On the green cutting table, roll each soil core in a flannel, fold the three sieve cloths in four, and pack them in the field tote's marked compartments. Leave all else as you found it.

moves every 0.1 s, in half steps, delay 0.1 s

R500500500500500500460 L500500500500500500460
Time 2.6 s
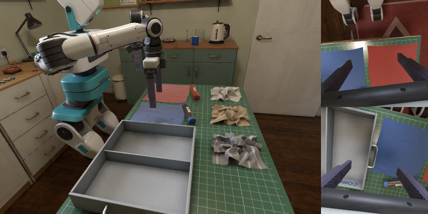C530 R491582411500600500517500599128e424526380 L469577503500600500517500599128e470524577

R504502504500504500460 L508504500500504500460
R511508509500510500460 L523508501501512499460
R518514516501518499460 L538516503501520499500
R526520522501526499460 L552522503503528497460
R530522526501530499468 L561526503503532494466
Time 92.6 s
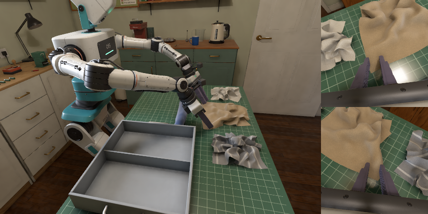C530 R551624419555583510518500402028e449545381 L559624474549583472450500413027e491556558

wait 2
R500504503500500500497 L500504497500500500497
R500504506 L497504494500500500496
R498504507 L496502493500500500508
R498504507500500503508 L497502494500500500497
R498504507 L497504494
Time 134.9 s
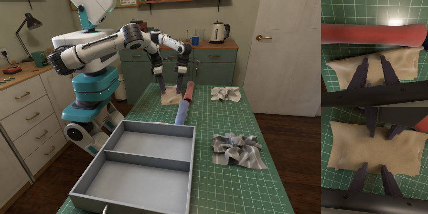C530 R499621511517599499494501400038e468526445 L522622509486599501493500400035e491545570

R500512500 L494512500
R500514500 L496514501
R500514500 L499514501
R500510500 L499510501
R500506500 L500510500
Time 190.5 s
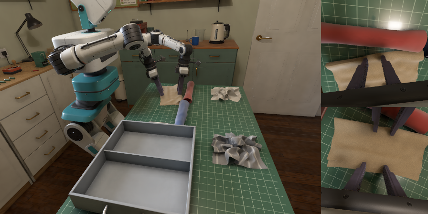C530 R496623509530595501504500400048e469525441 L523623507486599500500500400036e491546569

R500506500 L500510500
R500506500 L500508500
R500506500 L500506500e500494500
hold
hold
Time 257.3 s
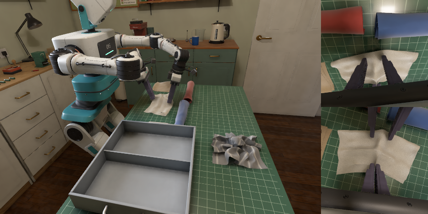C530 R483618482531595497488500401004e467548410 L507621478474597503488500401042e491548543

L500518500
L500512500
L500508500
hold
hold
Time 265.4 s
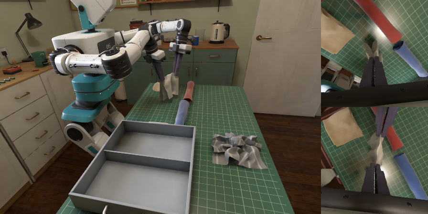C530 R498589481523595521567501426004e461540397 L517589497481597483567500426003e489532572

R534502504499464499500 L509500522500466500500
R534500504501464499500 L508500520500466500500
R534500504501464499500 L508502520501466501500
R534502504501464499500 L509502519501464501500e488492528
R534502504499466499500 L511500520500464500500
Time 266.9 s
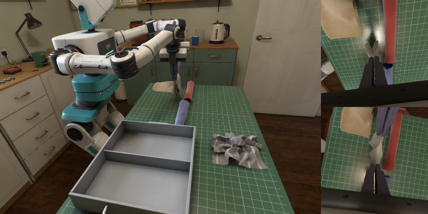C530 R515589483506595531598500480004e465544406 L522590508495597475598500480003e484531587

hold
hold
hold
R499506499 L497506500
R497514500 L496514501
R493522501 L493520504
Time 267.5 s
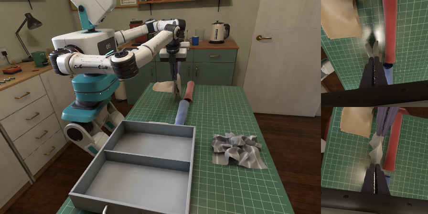C530 R515590483507595530598500480004e465544405 L521590508495597475598500480003e484531587

R489526502 L490526507500502500500
R479526504 L481526509
R472524505 L473524509
R466520507 L466520510e488500522
R462516509 L461516512
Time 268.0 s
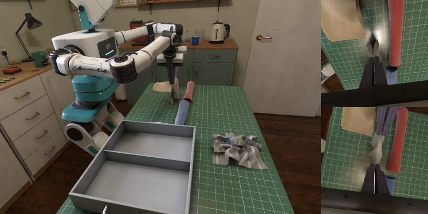C530 R511596484507595531598499480004e464548403 L517596509495597474598500479003e482534591

R459518509499498501500 L460516513
R459522509 L460522513
R462526509 L461526512
R462528509 L463528510
R463530507e495506491 L463530510
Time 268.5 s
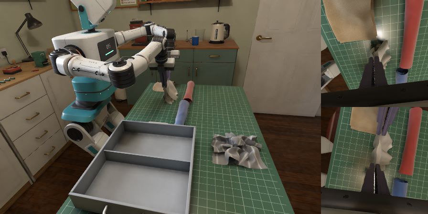C530 R500602487506595530598500481004e463551400 L506602512495597474598500479003e479536598

R463530507 L464530512
R463530507 L466530510
R466534507 L466534510
R467536506 L466536510
R466536507 L469534510
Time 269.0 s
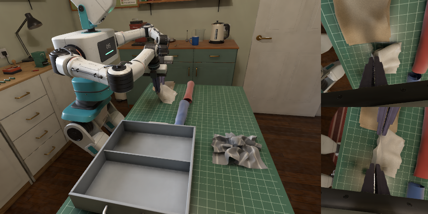C530 R490611489506595530598500481004e461554398 L496611514495596474598500479003e476539603

R469532508 L470532509
R470530506 L471530510
R471526508 L473528509e493504510
R474522505 L474524508
R479518504 L480516508
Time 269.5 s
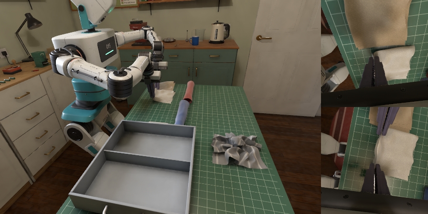C530 R481619491506595531598500481004e460559398 L488620517494596474598500479003e473542606

R484514504 L486512505
L493508504
hold
hold
hold
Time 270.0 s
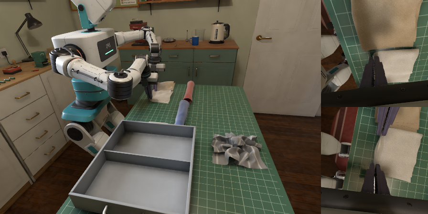C530 R478622492506595531598500481004e460560398 L484622518495597474598500479003e472543607

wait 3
R494504500499500501526 L494502503500502500527
R487506501 L487502504
R484506501 L483502505
R483502502500500500500 L481502504
R483500505 L481502504
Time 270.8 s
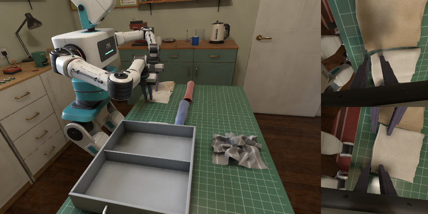C530 R475623493506595530598500481030e460561398 L481623518494597475598500478030e471544608

R481500507 L481500504
R480500505 L481500504
R480500505 L480500505
R481500504 L480500505
R483500505 L483500505
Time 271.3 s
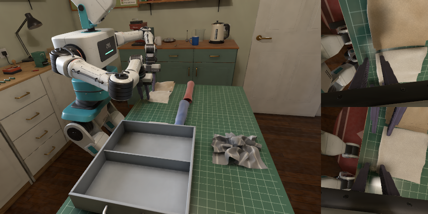C530 R469623494506595531598500481030e460561398 L476623520494597474598500478030e469544610

R486496505 L487496504
R489490502 L489488502
R496472501 L494472500
R503454500 L501456499
R509442497 L509442497e497468500
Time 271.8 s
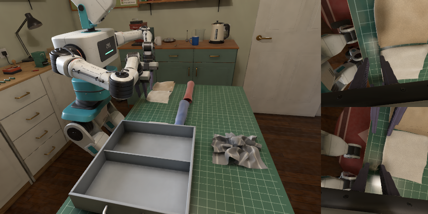C530 R467620495506595531598500481030e461560399 L473620520494597474598500478030e468543611

R510440496 L511440498
R507462499 L507462499
R503488500
hold
hold
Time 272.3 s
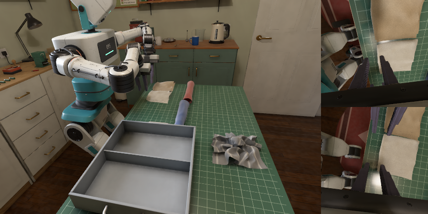C530 R468608494506595530598500481030e462554399 L475609520494597474598500478030e467538611

hold
hold
R516496485500506500495 L511496495500496500495
R535492467501512499500 L524492491500492500500
R554488449501516499500 L537488484497488500500
R568486436500520500495 L547484480494486500500
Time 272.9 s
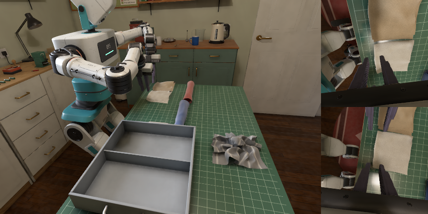C530 R472608491508595531597500476024e460554396 L477608519495597474598500481030e468537610

R574482430500522500500 L552482479494486500500
R573482429501524499495 L552482479496484498495
R573484429501524499500e470486462 L552482479497484500500
R574482430501524499495 L552482479494484500495
R574482430501524499500 L553484480494484500500
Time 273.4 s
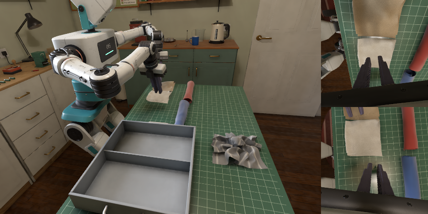C530 R494602470515594530589500454009e452552384 L493602513499595470600500497015e472536606

R573486429501524499497 L553486478496486498495
R573490426500524497500 L552488476496484498500e516490476
R572492424500524497497 L550490475494484500497
R570498423500526497500 L549492473493484498500
R569504421502528496500 L547494475493482498497
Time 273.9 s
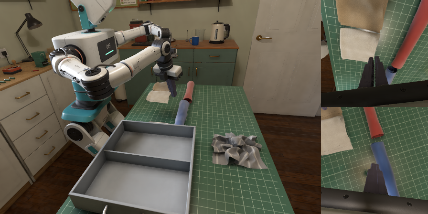C530 R512599452521594527578500437000e447550380 L506599507503594466599500510005e477535600

R566508421502528496500 L549496473494482497500
R566508421502526496500 L548498472493484496500
R567508420502526496500 L548500472492484497500
R567508420500528497500 L548500472493482498500e513496476
R566508421500528497500 L548498472494482497500
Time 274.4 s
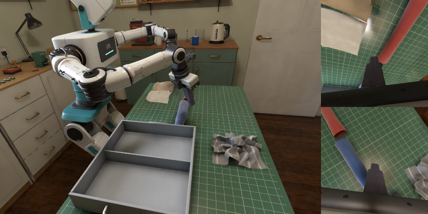C530 R533601427531593522557500418000e446551379 L521598499511591460596500528000e481536594

R566510421502528496500 L548498472493484496500
R566516424502526496500 L548500469492482497500
R562522431502524496500 L546500470493482498500
R548530449500516497500 L540502473493482498500
R534538466 L536504477493482496500
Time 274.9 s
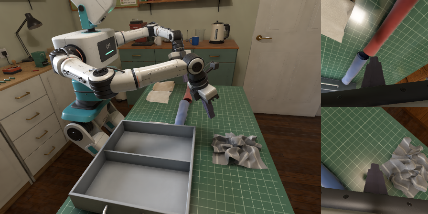C530 R550606407537592515535501407000e451552384 L534598491520588458590501544000e485536587

R526542478 L533504480495482494500
R523544484 L530502480495484494500e505494485
R519536488 L525502482494488497500
R513526490 L519500488496490498500
R507512496
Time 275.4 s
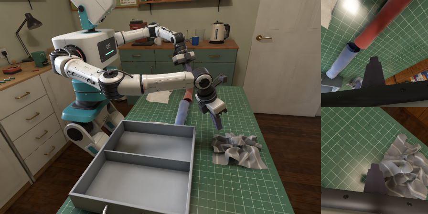C530 R556616402537592515535501406000e456556390 L541599486529585457583500555000e487536581

R501504499499500499500 L501500499
hold
hold
R500504500
R500512500
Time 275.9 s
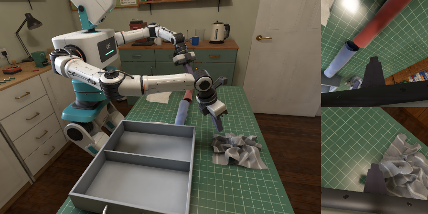C530 R557618401538591514535500406000e456556391 L542599485530585457582500557000e487536581

R501520499
R503524500
R501522501
R500518500
R500512500
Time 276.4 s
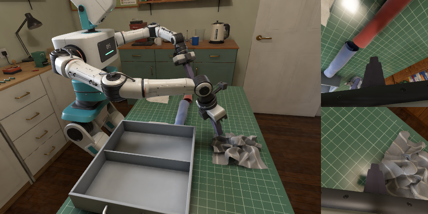C530 R558623401538591514535500406000e457559392 L542599485530585457582500557000e487536581

R501508501
R500506508500498500500
R498506518500496500500
R498506530500494500500
R497504538501492501500
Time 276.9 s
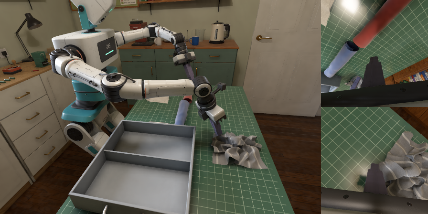C530 R558624404538591515536500407000e457559392 L542599485530585457582500557000e487536581

R497504544501490501500
R497504544500490500500
R497504544500490500500
R497504544501490501500
R497504547501490501500
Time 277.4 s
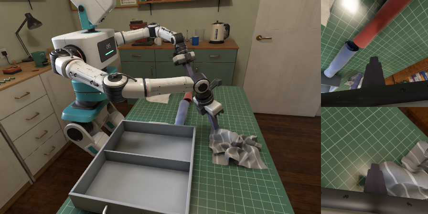C530 R557624415537591518544500410000e457560394 L542599485530585457582500557000e487536581

R497504549500492500500
R497504549500492500500
R498504551501492501500
R497504552501492501500
R497504549500492500500
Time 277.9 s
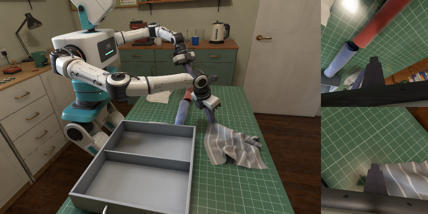C530 R557624426535591521550500414000e459560397 L542599485530585457582500557000e487536581

R496504539500494500500
R496504531501496501500
R499504517
hold
R499504501500498500500
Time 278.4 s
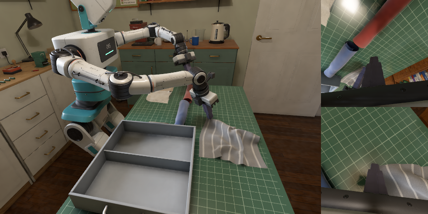C530 R556624435534591522554500416000e461561399 L542599485530585457582500557000e487536581

hold
hold
R500496500 L505502490499498499500
R499488499 L511504479499496499500
R500476494 L514506468499494499500
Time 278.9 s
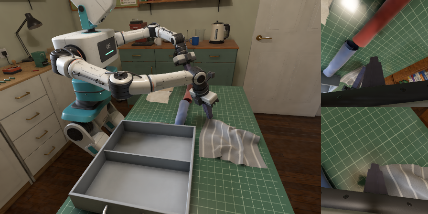C530 R556624435534591522555500417000e461560399 L543599484531585456582500558000e487536580

R498470486500502500500 L518506458499492499500
R491472462500508503500 L519512444497490497500
R484476433498512507500 L516518433496490496500
R479480413497514508500 L515520425496490496500e511506430
R476484407496516507500 L515520423496490496500
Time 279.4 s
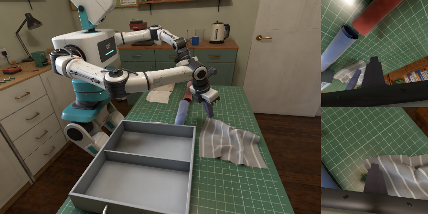C530 R553617424533593519549501413000e459557395 L548603469536583457576500564000e491538567

R473486404496518507500 L515520425496492496500
R475486403496518507500 L515522425496492496500
R474492409497516508500 L515524428496492496500
R472502411497516508500 L513526432496492496500
R467512416497516508500 L516528438497494497500
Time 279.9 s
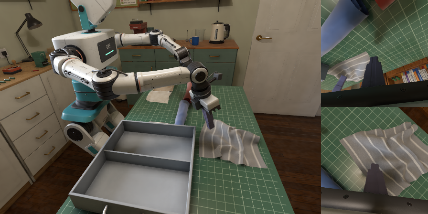C530 R546613398529595511534501406000e453554386 L552609448542580458571500570000e492543546

R464520418498514507500 L516532441499496499500e481526424
R464524421498514507500 L516534444497496497500e477526429
R467524427497514506500 L514534448
R477528453 L508532468499498499500
R491530478499502501500 L505530487
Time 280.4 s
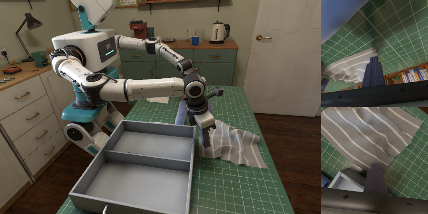C530 R537619377524597506522500402000e446554379 L556618433544579458569500573000e486551525

R497526494 L503524497
R500520500 L503520500
R500514500 L500514500
R500510500 L500510500
hold
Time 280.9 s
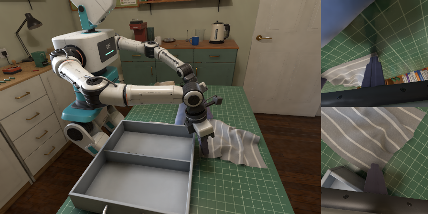C530 R536625375524597505522500402000e446557379 L556624432545579458568500573000e484556521

hold
R501506510 L501504510501502501500
R502506520501498501500 L501504521503504503500
R506506533501494501500 L503504535503506503500
R507506543500490500500 L503504544504508504500
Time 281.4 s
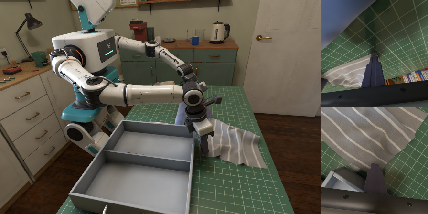C530 R537625378524597506522500403000e446557379 L556624435543579457570500572000e485556523

R507504545500490500500 L504504548506510503500
R507504545501492501500 L503504547506510503500
R507504545501492501500 L504504548505508506500
R506504547500490500500 L503504550505510506500e512492539
R507504548500488500500 L501504551507512504500
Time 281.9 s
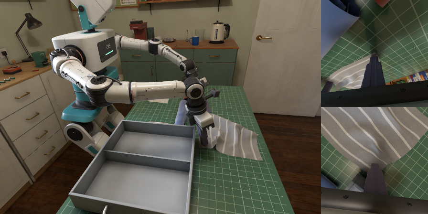C530 R539625388523597507530500404000e448557381 L557624446538582457575500566000e489555536

R507504551501486499500 L500504552508514506500
R505504553501484499500 L498504551508516509500
R503504552503484500500 L498504551508516506500
R501504554503484500500e508496509 L496504551508514506500
R500504552501484499500 L491504549508514506500
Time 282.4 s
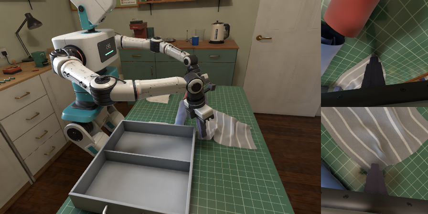C530 R540625402523597511543500410000e450558384 L556624461527587458584500554000e491554546

R496504551501482499500 L489504546510516505500
R490504551501482499500 L486504546511518506500
R486504549503482500500 L483504543511518506500
R483504546503482500500 L482504542510518505500
R483504546503482500500 L482504542510518505500
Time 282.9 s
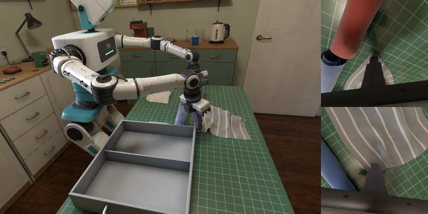C530 R538625415522596515557500418000e451558384 L552624473517591462592500540000e492553554

R483504543500482500500 L482504542510516505500e501488521
R486504538500486500500 L485504533508514503500
R488504528501490501500 L489504524507510502500
R494504517 L494502514
L498502504503502503500
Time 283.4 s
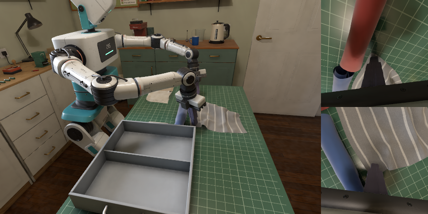C530 R534625424521596518567499426000e451558384 L548625481510594466596499528000e492551559

R498504504 L501502501501500501500
hold
hold
R497504497501498501500 L499502496
R495504491 L496502490
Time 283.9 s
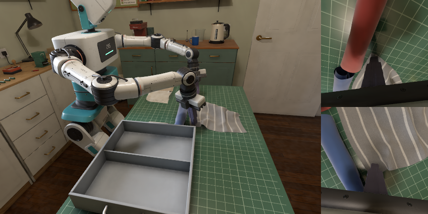C530 R534625425520596518567500426000e451558385 L548625482510594467596500528000e492551559

R491504484500498500500 L492502483500498500500
R489504477500498500500 L489502477500496500500
R489504477500496500500 L489502474
R489504477 L491502476500498500500
R491504481 L493502481
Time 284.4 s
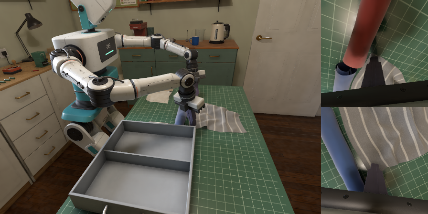C530 R532625421520596519569500428000e448559382 L546625478510594468596500530000e492551557

R493504484 L493502484499498501500
R495504491500498500500
hold
R499504499 L500502500500500500500
hold
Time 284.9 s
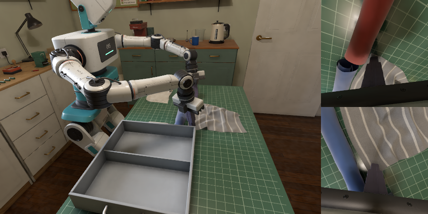C530 R531625418521596520570500428000e446559380 L545625475510594467595500531000e492551555

hold
R499492499 L500490500
R499484499 L500482500
R500484500 L500484500
L500494500
hold
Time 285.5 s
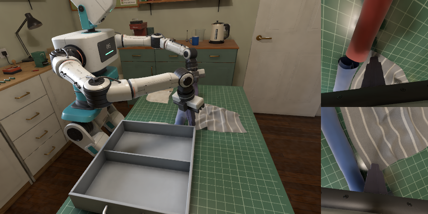C530 R531623418520596520570500428000e446558380 L545622475511594467595500531000e492550556

hold
R506496500500486500540 L506496495500510500540
R510494502500472500540 L513494490503520500540
R513494502500468500540 L517494489503524500540
R513494502500468500540 L516494491501524501540
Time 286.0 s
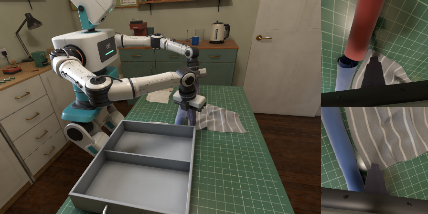C530 R532621418518596522577500436000e448557381 L547621474508594468597500524000e492550552

R510494502500468500523 L510496493500524500540
R504498502500468500500 L504500493501524499527
R503502500500468500500 L502502496501522499500
R503502500500470500500 L499500496501522499500
R503502500500470500500 L499502499501522499500
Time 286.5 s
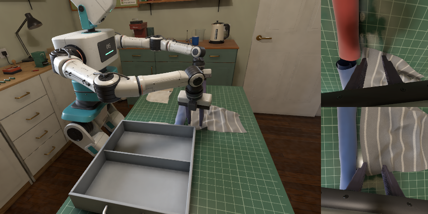C530 R534621418510596526593500463042e453557387 L549620472500595468600500501042e491552541

R501502501500468500500 L499502499503522500500
R501502501499468499500 L500502497503524500500
R500504500499470499500 L499504496500522500500
R500510500499482501500 L497510497500512500500
R501514499499494501500 L497516500501504499500
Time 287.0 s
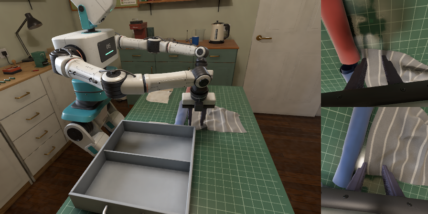C530 R534621419502596528600500492042e458556393 L548621471493595469598500479042e487552528

R501514499 L500516500501502499500e496506490
R501512499 L501512501e493504484
R500510500 L500508500
R500508500 L500508503
R500506500
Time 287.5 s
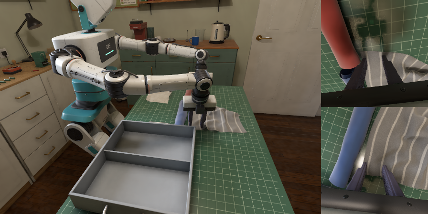C530 R535625418501596528600500495042e459557395 L548624471493595470597500476042e486553524

L500504500
hold
hold
R497504500500500500497 L499504499500500500497
R494504500500500500496 L497504500
R493506501501500501508
